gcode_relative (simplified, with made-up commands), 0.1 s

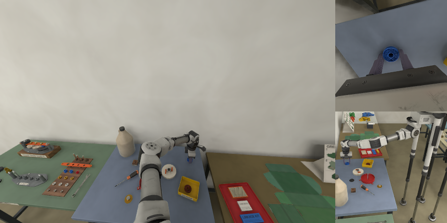R 825 -176 14, -1 0 -100, -100 7 1, 42. Base. Camera 261 -1 749, 87 -1 -49, -1 -100 0

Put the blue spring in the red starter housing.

G91 G1 X0.0 Y0.0 Z8.0 A0.0 B0.0 C0.0 S32.4
